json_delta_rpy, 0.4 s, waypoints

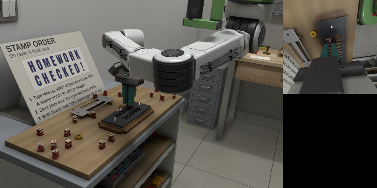R 670 131 75, 0 0 -100, -100 0 0, 13. Base. Camera 184 1010 487, 42 -84 -35, -88 -47 7

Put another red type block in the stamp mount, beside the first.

{"arm": {"position": {"x": 0.3, "y": -0.1, "z": -10.8}, "rotation": {"roll": 0.0, "pitch": 0.0, "yaw": 0.1}, "grip": 0.00}, "base": {"forward": 0.2, "left": 0.0, "turn_left": 0.0}}
